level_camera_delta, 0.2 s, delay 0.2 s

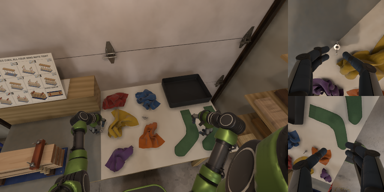R 302 725 343, -3 99 14, 58 13 -80, 46, tips 0 -32 145, 12 31 146, -12 31 147. L -308 917 422, 0 100 -1, 64 1 77, 33, tips 0 26 145, 12 -25 147, -12 -25 147. Base. Camera 977, 0 79 61, 100 0 0

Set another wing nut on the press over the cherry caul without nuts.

R500500500500500500499t500501500i500500500m500500500 L501535502500495500499t500500500i500501500m500500500 B500500500
